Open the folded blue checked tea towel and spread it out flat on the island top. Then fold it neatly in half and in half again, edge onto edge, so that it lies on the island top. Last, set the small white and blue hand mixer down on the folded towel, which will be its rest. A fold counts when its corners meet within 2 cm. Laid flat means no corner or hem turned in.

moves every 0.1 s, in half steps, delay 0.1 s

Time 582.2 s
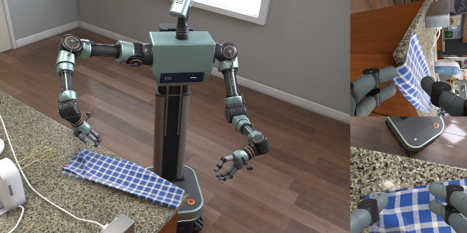C534 R418768581526593526591485460047t500467646i512532647m488532647e392674635 L565769537418535454463407495028t500523645i512478646m488478646e597759642

hold
hold
R503496505500504500500
R504496509500508500500
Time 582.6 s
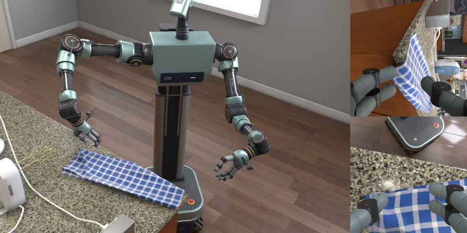C534 R418768581526593526591485460047t500467646i512532647m488532647e392674635 L565769537418535454463407495028t500523645i512478646m488478646e597759642

R506496513501510502500
R509496514501512502500
R514496511498514501500
R520498508498516501500
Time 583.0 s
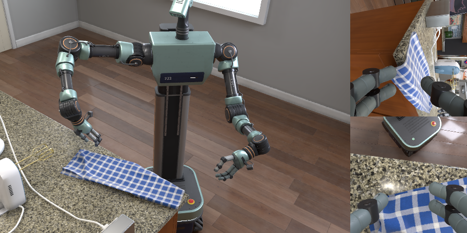C534 R419768582527593525588486454047t500467646i512532647m488532647e390679639 L565769537418535454463407495028t500523645i512478646m488478646e597759642

R524498504496518502500
R530496499496520502500e489568528
R536494491495522503500e493576523
R540490485493522503500e503582514
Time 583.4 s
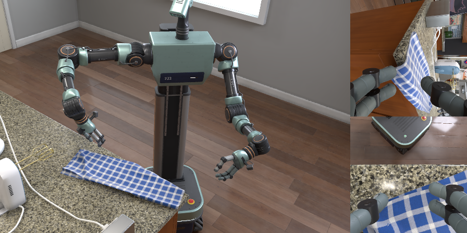C534 R425768582530594519581486443047t500467646i512532647m488532647e386693646 L565769537418535454463407495028t500523645i512478646m488478646e597759641

R547486477488524503500
R550482471487524502500
R552478466487524500500
R553472463484526499500
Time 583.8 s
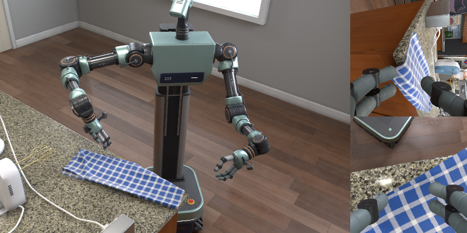C534 R434766576530595507570483431047t500467646i512532647m488532647e387710647 L565769537418535454463407495028t500523645i512478646m488478646e597759641

R551468464484524499500
R548466466486522498500
R543466470488520497500
R534468474490518498500
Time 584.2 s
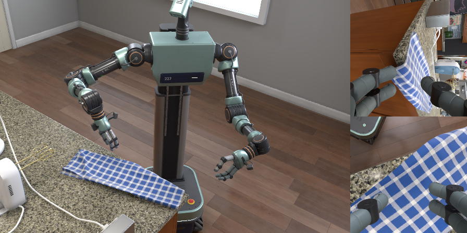C534 R445760567531595491556474421047t500467646i512532647m488532647e394725642 L565769537418535454463407495028t500523645i512478646m488478646e597759641

R527472482492514497500
R521480488492510497500
R511488495
hold
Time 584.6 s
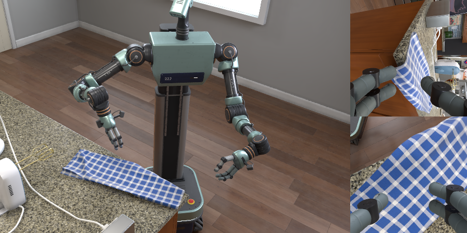C534 R451754562531593482547468418047t500467646i512532647m488532647e399732638 L565769537418535454463407495028t500523645i512478646m488478646e597759641

R502496504500502500500
hold
hold
hold
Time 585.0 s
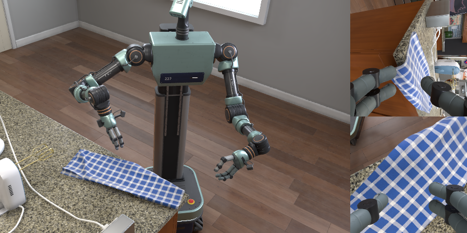C534 R451754562530593481546468417047t500467646i512532647m488532647e400732637 L565769537418535454463407495028t500523645i512478646m488478646e597759642

hold
R499498503
hold
R499498503
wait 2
R503498501t500501500i500499500m500499500
R518500491498506496500t500509500i500491500m500491500
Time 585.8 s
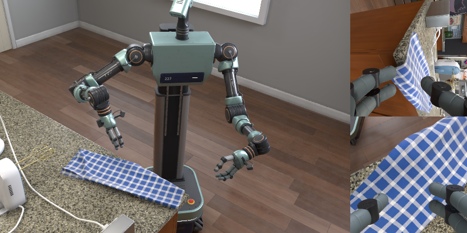C534 R451754562530593481546468417047t500467646i512532647m488532647e399732637 L565769537418535454463407495028t500523645i512478646m488478646e597759641

R537502480497512490500t500512500i500488500m500488500
R554504469498518487500t500512500i500488500m500488500
R566504461499524485500t500503500i500499500m500499500
R573506458504528485500t500505499i500496499m500496499
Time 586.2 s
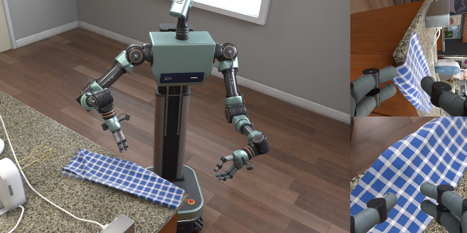C534 R460755556535591476535464413024t500479646i512520647m488520647e408741632 L565769537418535454463407495028t500523645i512478646m488478646e597759641

R574510460507530488500t500504500i500496500m500496500
R576512461510532488500t500505500
R576514461514534491500i500496500m500496500
R574516460514534493500t500504499i500497499m500497499
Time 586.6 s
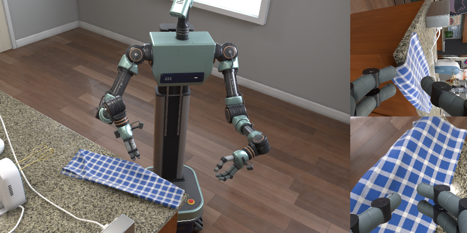C534 R476757546538589474510468406017t500483645i512517647m488517647e432754623 L565769537418535454463407495028t500523645i512478646m488478646e597759642

R576518459514532497500t500501500i500498500m500498500
R574522460516530501500
R573526462518528505500t500499500
R566530466520526510500t500499500
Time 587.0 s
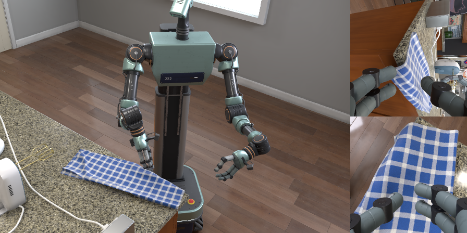C534 R492762537534591477487480403013t500485645i512515646m488515647e459756615 L565769537418535454463407495028t500523645i512478646m488478646e597759642

R560532468520526515500
R553534472520524519500
R544536476518520523500
R535536481515518526500
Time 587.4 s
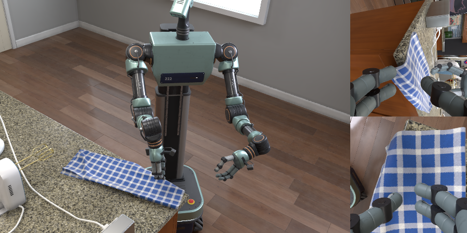C534 R504770530519597488471494404014t500484645i512515647m488515647e478749609 L565769537418535454463407495028t500523645i512478646m488478646e597759642

R525534488513516527500
R516528492509510522500
R509522496503506516500
R502510499502504508500
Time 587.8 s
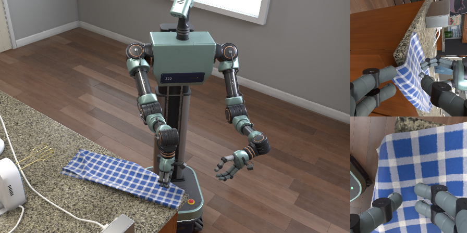C534 R509778527500600496463496407014t500484645i512515647m488515647e488740605 L566769537418535454463407495028t500523645i512478646m488478646e597759642

hold
R497498504
hold
hold
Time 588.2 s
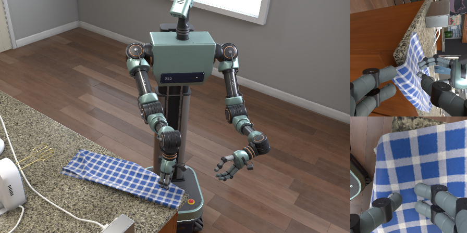C534 R509779527498600496462496408014t500484645i512515647m488515647e489738604 L565769537418535454463407495028t500523645i512478646m488478646e597759642

hold
hold
R498498501
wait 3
R499500503
R497504504
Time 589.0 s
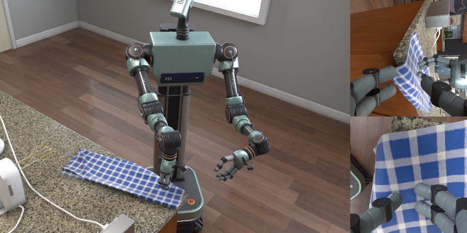C534 R509779527498600496462496408014t500484645i512515647m488515647e489738604 L565769537418535454463407495028t500523645i512478646m488478646e597759642

R497508504
R498510501
R498510501
R498508501
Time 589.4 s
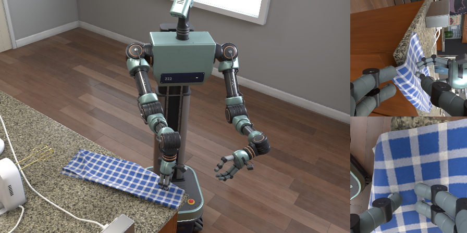C534 R509781527498600496462496408014t500484645i512515647m488515647e489739605 L565769537418535454463407495028t500523645i512478646m488478646e597759642

R499508503
R499508503
R497510504
R499498503
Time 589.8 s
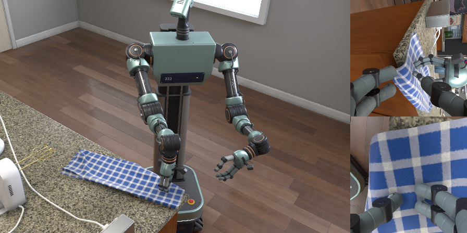C534 R509783527498600496462496408013t500484645i512515647m488515647e489739605 L565769537418535454463407495028t500523645i512478646m488478646e597759642

Rt500499501
hold
hold
hold
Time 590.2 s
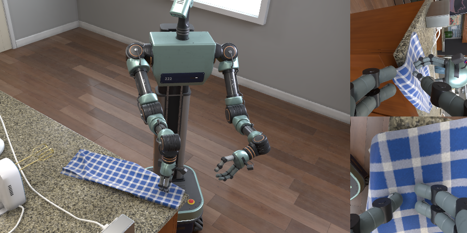C534 R509782527498600496462496408014t500484645i512515647m488515647e489739605 L566769537418535454463407495028t500523645i512478646m488478646e597759642

hold
hold
hold
R497502504
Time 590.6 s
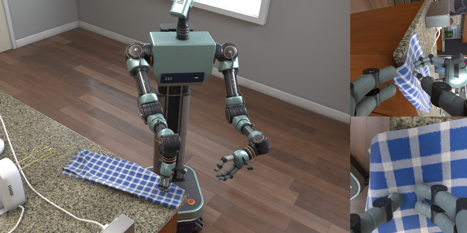C534 R509782527498600496462496408013t500484645i512515647m488515647e489739605 L565769537418535454463407495028t500523645i512478646m488478646e597759642

R497506504
hold
R496506500t500498501
R491506491497502499500
